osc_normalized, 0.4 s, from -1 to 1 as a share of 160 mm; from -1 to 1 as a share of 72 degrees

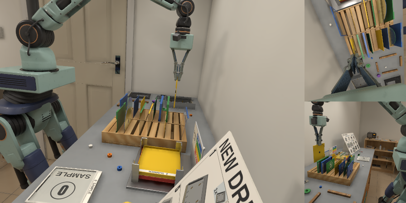R 638 99 1049, 0 1 -100, -100 1 0, 1. Base. Camera 628 -742 1178, -11 95 -29, 99 14 7

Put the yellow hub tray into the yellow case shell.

[-0.124, -0.166, 0.276, 0.128, 0.012, -0.383, 1.00, 0.000, 0.000, 0.000]
